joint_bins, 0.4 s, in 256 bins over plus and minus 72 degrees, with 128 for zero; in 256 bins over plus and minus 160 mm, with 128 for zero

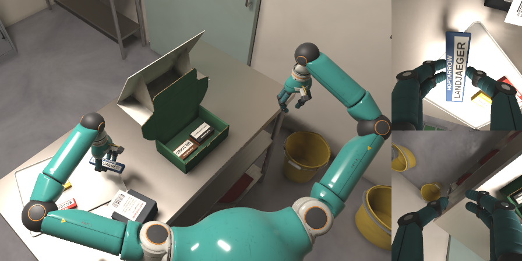R joints 147 83 -83 90 115 -115 -45, 479 -303 256, 1 -4 -100, 3 100 -4, 28, tips 0 -23 146, 12 22 147, -12 22 147. L joints 106 101 -59 109 107 -99 8, 451 376 107, 1 1 -100, -87 49 -1, 29, tips 0 22 145, 12 -23 146, -12 -23 146. Torso joints 361. Base. Camera -256 178 1158, 60 -11 -79, -18 -98 0

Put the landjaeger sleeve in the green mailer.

128 128 128 128 128 128 128 57 128 128 128 128 128 128 128 128 128 138 105 134 142 133 122 148 28 128 128 128 128 128 128 128 128 128 128 128 128 128
